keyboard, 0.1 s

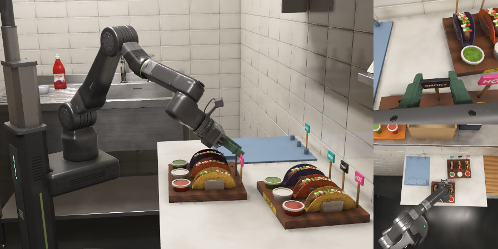R 149 455 1317, 78 62 4, 5 0 -100, 39. Base. Camera 561, -1 27 96, 100 2 0

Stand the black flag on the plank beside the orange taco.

> f2 x9
